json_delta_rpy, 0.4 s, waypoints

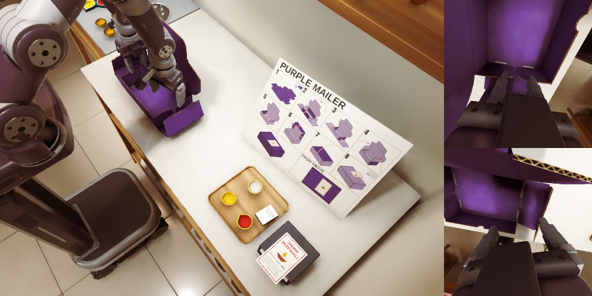R 424 -127 145, -2 9 -100, 34 -94 -9, 89. L 431 110 81, -7 0 -100, -100 0 7, 43. Base. Camera 167 -734 917, 30 39 -87, 78 -62 -1

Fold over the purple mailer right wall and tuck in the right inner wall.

{"right": {"position": {"x": 15.4, "y": -29.1, "z": 0.0}, "rotation": {"roll": 0.6, "pitch": 1.3, "yaw": -17.4}, "grip": 1.00}, "left": {"position": {"x": 0.9, "y": 0.3, "z": -8.5}, "rotation": {"roll": -0.1, "pitch": 0.1, "yaw": 0.0}, "grip": 0.47}, "base": {"forward": 0.1, "left": 0.0, "turn_left": 0.0}}
